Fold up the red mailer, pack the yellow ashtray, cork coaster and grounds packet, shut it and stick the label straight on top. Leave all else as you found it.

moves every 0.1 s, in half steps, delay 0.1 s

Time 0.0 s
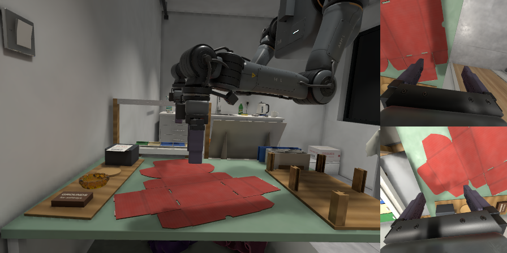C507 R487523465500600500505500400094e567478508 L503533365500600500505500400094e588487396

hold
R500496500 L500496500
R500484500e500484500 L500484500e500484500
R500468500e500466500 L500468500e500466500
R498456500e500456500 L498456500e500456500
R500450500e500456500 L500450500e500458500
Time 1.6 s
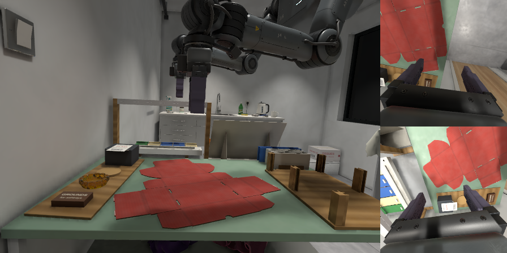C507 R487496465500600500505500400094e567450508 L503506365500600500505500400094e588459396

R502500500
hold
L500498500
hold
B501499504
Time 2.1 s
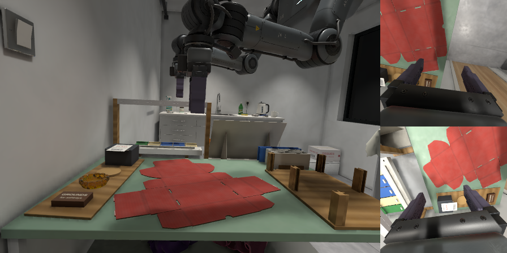C507 R487496465500600500505500400094e567451508 L503506365500600500505500400094e588460396

B504497510
B507494517
B509492524
B511490530
B514488536
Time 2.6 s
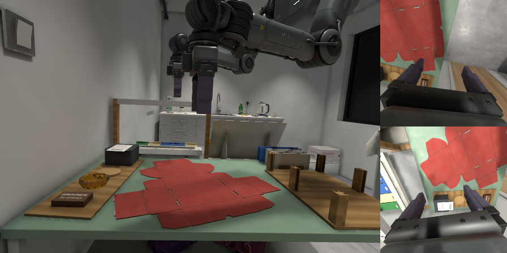C507 R484496459500600500512500401094e560451507 L507507360500600500513500401094e589460397

B516485542
B518484548
B520483553
B523481559
B525479564
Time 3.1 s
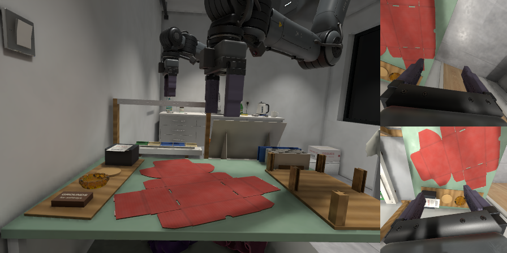C507 R477496441500600500531500405094e542451503 L519506348500600500531500405094e592460401

B526478567
B527477570
B529476574
B531476578
B532475580
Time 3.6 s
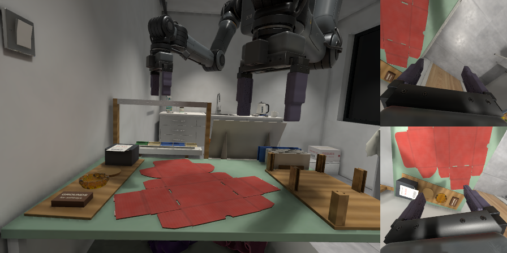C507 R473496413500600500556500417094e519451491 L539507336500600500556500417094e595460406

B532474581
B532474583
B533474584
B533474584
B533474583
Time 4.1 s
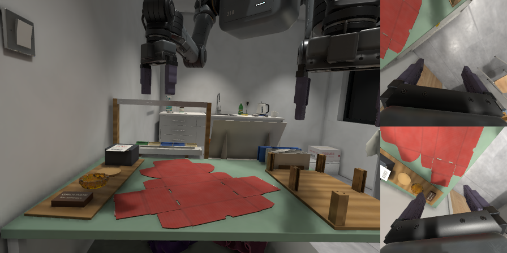C507 R478496381500600500579500439094e498451469 L565506328500600500579500439094e596460413

B532474583
B532474581
B531474579
B530475577
B529477574
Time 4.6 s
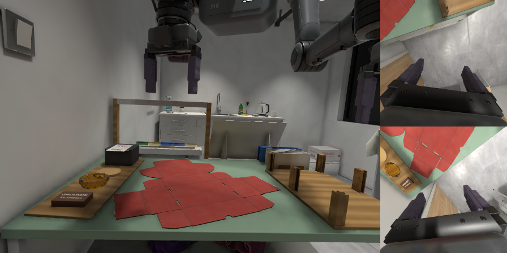C507 R492496354500600500594500466094e484451444 L591506330500600500594500466094e595460420

B527478570
B526479566
B524480562
B522481557
B520483552
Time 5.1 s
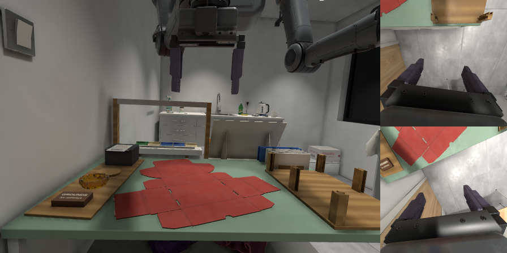C507 R510496336500600500599500490094e480451421 L611506336500600500600500490094e593460425

B518485547
R500500500 B515487541
B513488535
B511490528
B508493522
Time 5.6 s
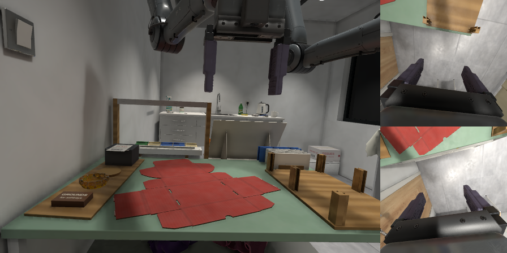C507 R522496327500600500600500505094e480451406 L622506343500600500600500505094e591460427

B505495516
B503497509
hold
hold
hold
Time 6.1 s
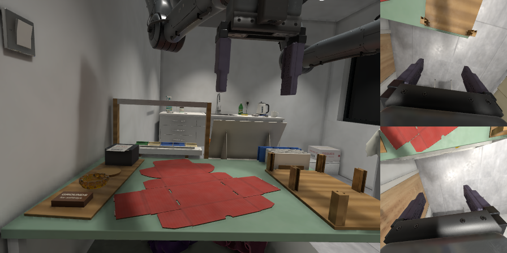C507 R525496325500600500600500508094e480451404 L625506345500600500600500508094e591460428

hold
hold
R481526519494490506460 L472520522496492494460
R461554539485480509460 L444542546491484487460
R448568554483476511460 L427556563491482485460
R452562546483476511500 L432550555489482483500
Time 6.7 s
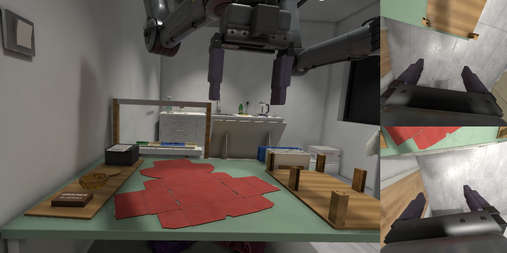C507 R519504331496600493598505517086e470457412 L617513351506600497599494516094e589463443

R457560539483476511460 L438546547489482483500
R457564541483476511468 L436550551491482485460
R457568541485478509500 L436552553491482485468
R457568537490482505500 L438554551491482487500
R461570537500490498500 L440560554494488498500
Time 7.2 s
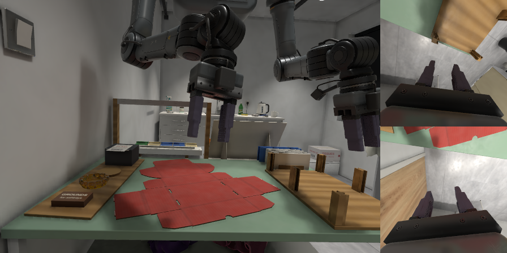C507 R507521342490597476591518536054e449461422 L599526365523597490592481534032e601462459

R463574537511496493500 L436564553499494510500
R465576535515500489500 L436566551503496516500
R465578533517502489500 L438568547505498518500
R467578532517500491500 L440570548504500520500
R467578532515500491500 L440572550504500520500
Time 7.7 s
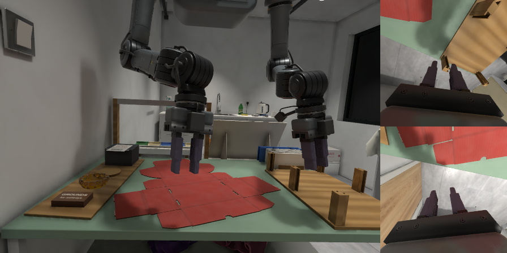C507 R497542352498599487591507540032e451463432 L582544379513599492592491539033e584463469

R467578532515502489500 L442574550504500520500
R465578531515502489500 L442572548502500520500
R468578530515500489500 L442570548502500520500
R470572528515500491500 L446566546505500518500
R483542517508500495500 L466540527503500510500
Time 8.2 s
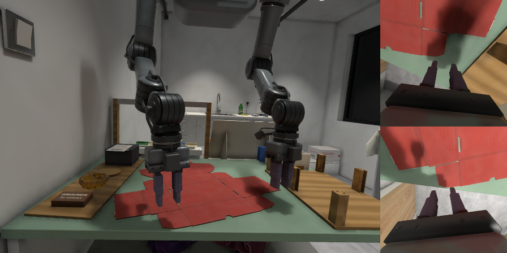C507 R488564360507600501591493540032e455463430 L566564393494600496592507539033e568462471

R496512506 L489512507500500504500
hold
hold
R498500498
hold
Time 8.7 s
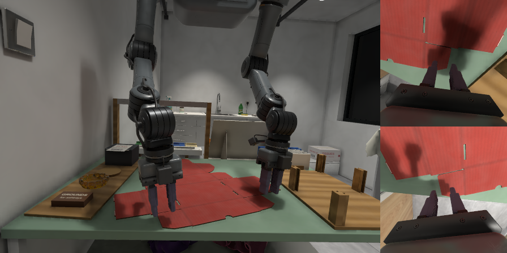C507 R486568362509600503591490540032e455463430 L563568395491600496592510539033e567462471

hold
hold
R502520500 L498520498
R504538500 L496538498
R504534498 L496534498
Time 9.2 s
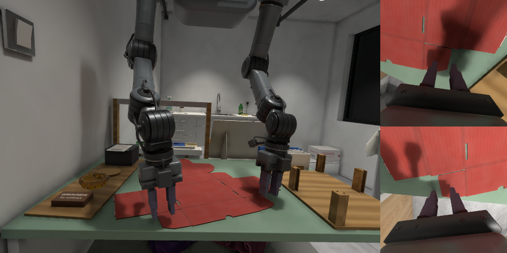C507 R487572362509600504591490540032e456463426 L563572394491600496592510539033e567462469

R502522500 L496522498
R502514504 L496514500
R506506502 L494506498
R510504505 L492502495
R515502507 L486502493
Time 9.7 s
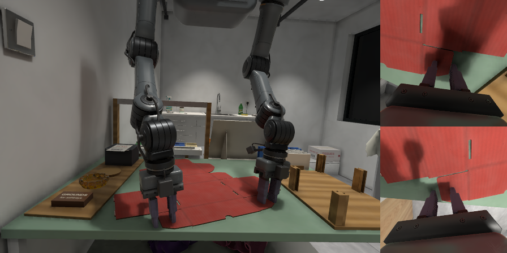C507 R487575362508600503592491539033e457462424 L562575394492600497592509539033e567463466

R515500507 L486498495
R510494505 L492492497
R508480505 L490478497
R512468505 L486466495
R517462509 L481462492
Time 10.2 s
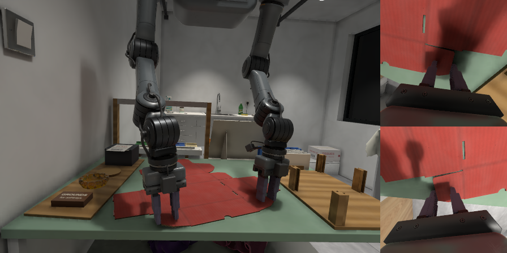C507 R489571362508600503592492539034e457463428 L560571393492600497591509539034e566462468

R523460510 L477460490
R529464512 L471462488
R527472512 L471470490
R504488502505500492500 L494486498497500508500
R479506492505500488500 L521506510495500512500
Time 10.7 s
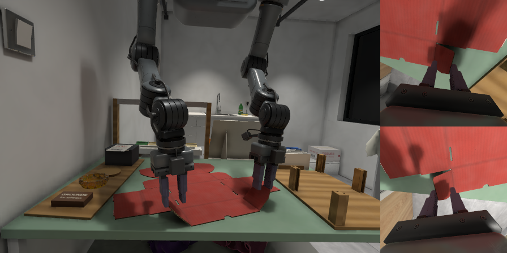C507 R492563364509599504592490539032e457464434 L557563392490599496591510539033e565461471

R467528487505500486500 L533528515495500514500
R473542490505500486500 L527542512495500514500
R488538493505500488500 L512538503493500512500
R502524500503500492500 L498524498495500508500e507504486
R510508505502500496500 L490510497498500504500e512504495
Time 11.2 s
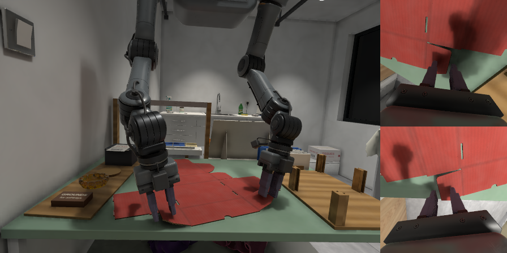C507 R488571362520598508590478538032e458462425 L561571394480598492590522539033e563461469

R514494507 L488494495e508502503
R520472506 L481472492e497496512
R525458512 L473456490e491494517
R539458519 L461456485e501498514
R548464522500500498500 L453462480500500502500e506500506
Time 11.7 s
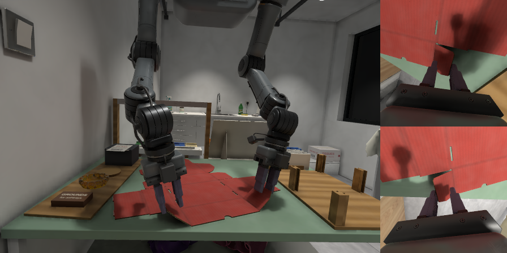C507 R493564365520598509590478538033e460463432 L555564391480598491590522538033e564461472

R554474522502500494500 L450474478500500504500e494500496
R552488522503500492500 L446488478497500508500e491502487
R550500522505500490500 L446500478495500512500e495502484
R548510522505498488500 L453510480495500512500e496502480
R543520517505500488500 L459520483495500512500e498504474
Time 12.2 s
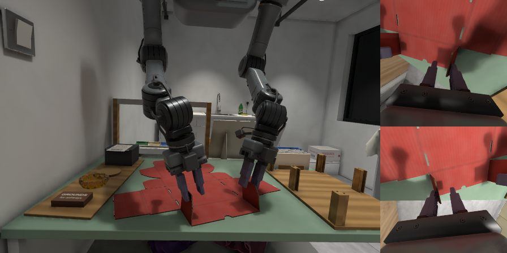C507 R508561371527596512588470538032e465464436 L542561385473596489588529538033e563461469

R535526515505500490500 L463526485495500510500e506506470
R529530512503500490500 L471530490495500510500e506506470
R523532510503500492500 L479532490497500510500
R515532507502500496500 L484532495
R508524503 L492524495500500500500
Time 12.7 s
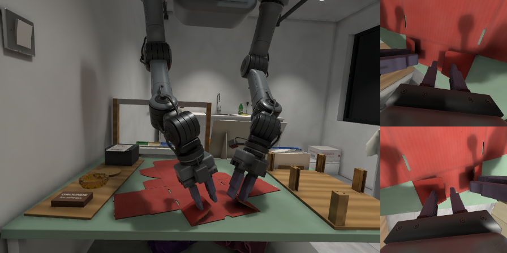C507 R515569374534593515585463537032e469462429 L534569382465593486585538537033e564463460

R498500500499498508500 L500500500505502492500
R492478497499498518500 L508478503511502487500
R484470495498498522500 L515470507515502485500
R479472492498498522500 L521472510515502485500
R473476488498498520500 L527476512513502485500
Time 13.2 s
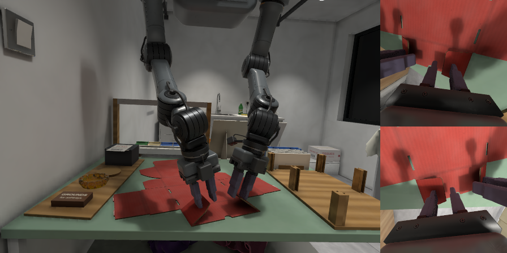C507 R512565373520597514589476539032e467463432 L537565383476597495589524538033e565463461

R471482486500500520500 L531482512513502483500
R461492479500500522500 L541492513515502483500
R456500473498498522468 L549502510515500485468
R466506471498498522500 L542508503515500485500
R482508477500500520500 L528508496513500485500
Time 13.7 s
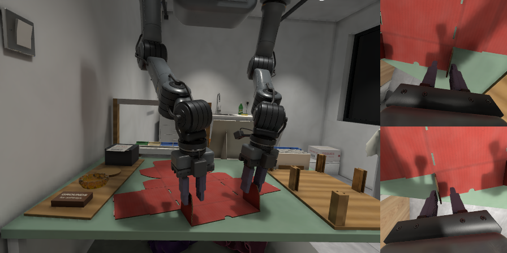C507 R502563367500599513592495540032e464462426 L548563387490599509592505540033e571464458

R495504486499500512500 L515504493509500491500
R500502496 L506502498
hold
R498502502
hold
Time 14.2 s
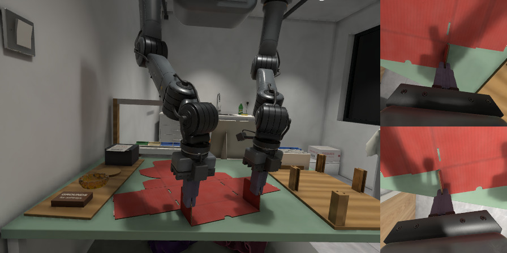C507 R502564365495599513592500540002e465461423 L550564386494599513592500540002e572464455

hold
R494496506486502495500 L498492498485504493500
R489490509473506490500 L494486498471506488500
R487490515473506490500 L492490501473508490500
R489494507479508492500 L495492492479508492500
R490496501483508493500 L497492484481510492500
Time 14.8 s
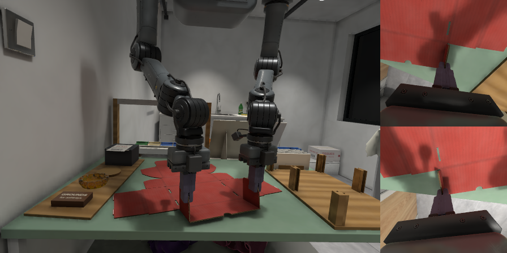C507 R500561366501600497593500536002e455464436 L549562385501600497593500535002e579464461

R490496501480508494500 L497492484480510494500
R492496503480510494500 L497494486480510494500
R492496505480510494500 L497494484480510494500
R490498503480510494500 L497494482480512494500
R492498503480510494500 L497494482480512494500
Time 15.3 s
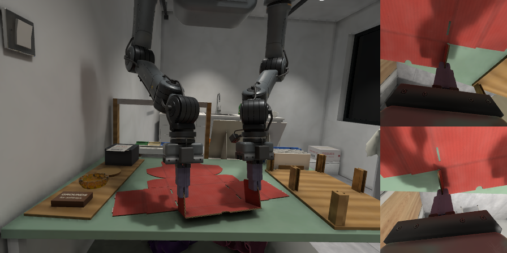C507 R497559367505598480596500527002e447464445 L548560381505598480596500527002e585464461

R492498505480512496500e472496520 L497494484480512494500
R492498505480512496500 L497496484480512496500
R492500505480510496500 L497496484480512496500
R494500506480510496500 L497496484480510496500
R496500506480510498500 L499496486480510496500
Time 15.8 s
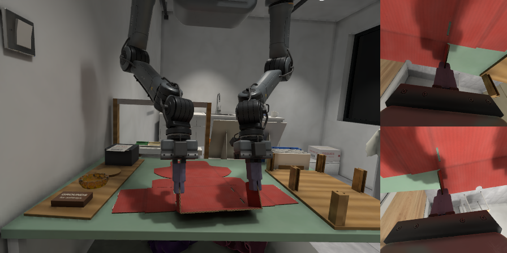C507 R495558368506593463599500516002e442463450 L547558377506593464599500516002e589464460

R495500508480508498500 L499496488480510498500
R495500508480508498500 L499498492480508498500
R495502510478508498500 L498498494478508498500
R497502514472508498500 L498498498472508498500
R499502518466506497500 L500498504466506497500
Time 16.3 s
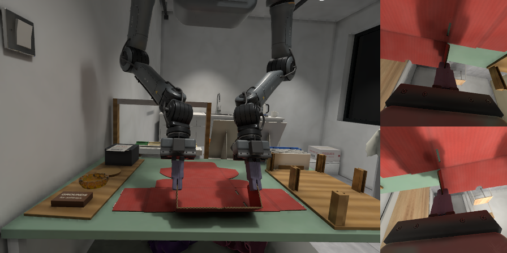C507 R494557370504584446600500508002e441462456 L546557374504584446600501508002e592463462

R498504522464504499500 L499500514462504497500
R498506524466502499500 L498502520466502497500
R498508526480500498500 L498506524480500498500
R498512526 L498510524494500500500
R498518530502500500500 L498514528e500500506
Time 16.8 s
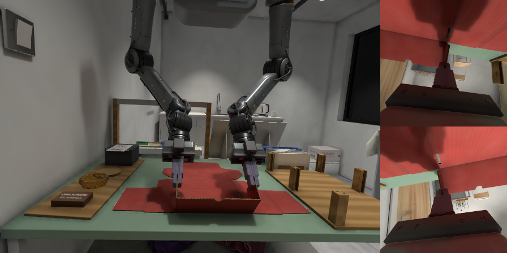C507 R493556375504566425600500505002e444462461 L546557378504566425600500505002e589463466

R499522538 L499520538e502500506
R496528546 L499526544
R496532548 L498530546
R498536546 L499534544
R497536538 L499534536
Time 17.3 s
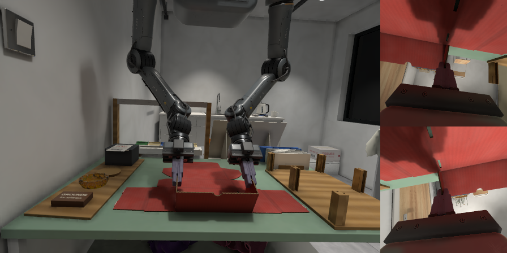C507 R493559381504563423600500505003e446461464 L545559385504564423600500505003e587463468

R498530526 L500528524
R498528520 L499526518
R499526518 L499526516
R499526516508498501529 L499524514508500501529
R499520510 L499520508
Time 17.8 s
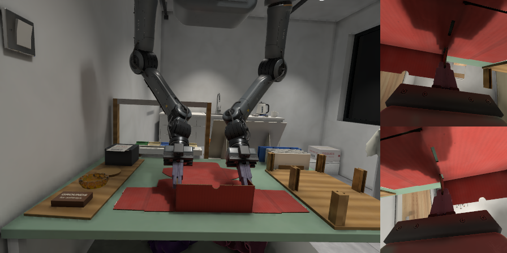C507 R493563387504564423600500505003e448461465 L545563390504564423600500505003e585463469

hold
R500512502
hold
hold
hold
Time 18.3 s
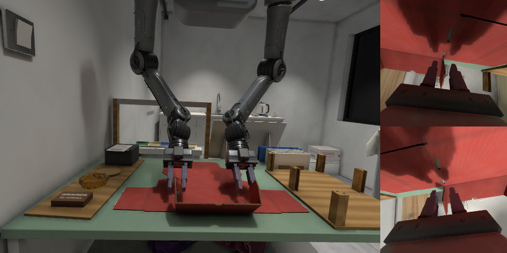C507 R493565387505566425600500506032e448462464 L545565390504566425600500505032e585463468

hold
L500500500
hold
hold
R500494506 L500494504
R499488510 L499488510
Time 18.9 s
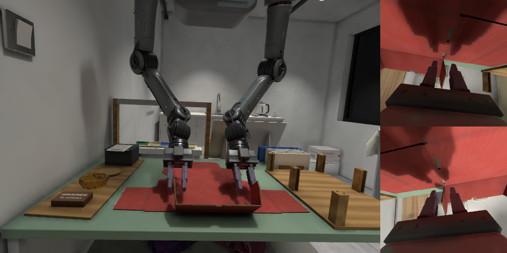C507 R493565388505567426600500506032e448461465 L545565391504567426600500505032e585463468

R499488512 L499488512
R499486514502502500500 L501486514504500500500
R496474530516502501500 L504472530516500501500
R490464549530500500500e437478533 L506464551528500502500
R482482555536498499500 L512482557536502503500
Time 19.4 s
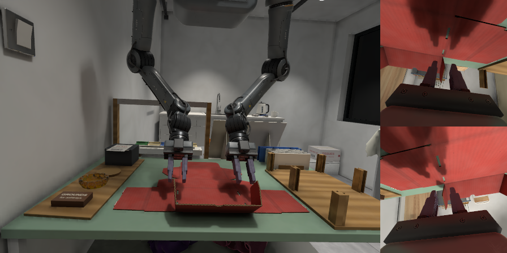C507 R492558395504575434600499505032e439458471 L546558398503575434600501505032e594460476

R474506546536498499500 L518508548536502505500
R473518540536498497500 L527520544536502507500
R471522544536498497500 L527522546536502507500
R468522546536498497500 L524520548538502507500
R472520546536498497500 L525520546538502507500e530490502
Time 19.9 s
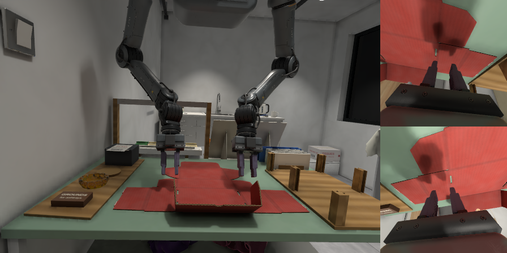C507 R484562408506593464600495506032e428454473 L552562412497593463600505504032e605456480

R473520544536498497500 L525520546536502505500
R472520546538498497500 L524518548536502505500
R470518546538498497500 L524518550538502507500
R473514542534498497500 L525516544536502507500
R484508525520500498500 L516510527522502504500
